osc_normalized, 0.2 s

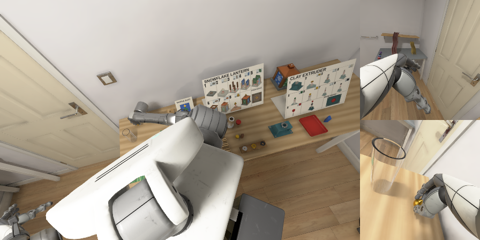R 692 -372 824, 0 0 -100, 99 17 0, 15, tips 16 33 134, 25 65 136, 5 65 135, -11 45 61. L 607 224 1258, 45 -52 -72, -83 -55 -11, 104, tips 9 10 133, 25 -112 135, 7 -113 135, -11 -113 131. Base. Camera -1 -25 1853, 33 -40 -86, -90 -41 -15

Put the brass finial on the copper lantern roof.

[-0.002, 0.000, 0.042, 0.000, 0.000, 0.000, 0.99, 0.000, 0.000, 0.000, 0.000, 0.000, 0.000, 0.000, 0.000, 0.000, 0.000, 0.000, 0.000, -0.004, -0.001, 0.002, 0.000, 0.000, 0.000, -1.00, 0.000, 0.000, 0.000, 0.000, 0.000, 0.000, 0.000, 0.000, 0.000, 0.000, 0.000, 0.000, 0.000, 0.000, 0.000]
